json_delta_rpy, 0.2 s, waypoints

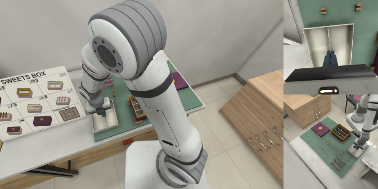R 321 352 34, 0 0 -100, 30 -95 0, 2. Camera -3 148 651, 59 -2 -80, -3 -100 0

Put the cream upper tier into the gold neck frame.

{"arm": {"position": {"x": 0.8, "y": -7.0, "z": 21.8}, "rotation": {"roll": 0.0, "pitch": 0.0, "yaw": -2.5}, "grip": 0.00}}
